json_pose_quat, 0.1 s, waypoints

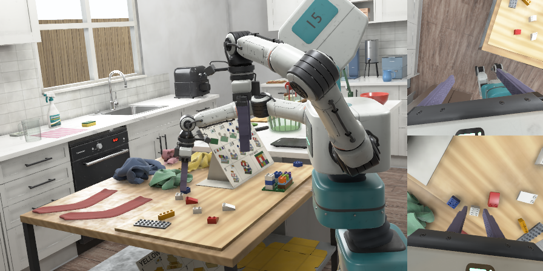R 620 -401 67, 15 3 -99, -13 99 1, 47. L 326 181 371, 0 0 -100, 0 -100 0, 128. Base. Camera 261 1450 657, 14 -97 -20, -99 -12 -8
{"right": {"position": [0.620, -0.401, 0.067], "rotation": [0.076, -0.063, 0.995, 0.009], "gripper": 0.047}, "left": {"position": [0.326, 0.181, 0.371], "rotation": [0.000, -1.000, 0.000, 0.000], "gripper": 0.128}, "base": [0.000, 0.000, 0.000]}

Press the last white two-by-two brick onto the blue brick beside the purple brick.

{"right": {"position": [0.637, -0.400, 0.058], "rotation": [0.086, -0.035, 0.996, 0.002]}, "left": {"position": [0.326, 0.181, 0.372], "rotation": [0.000, -1.000, 0.000, 0.001]}}
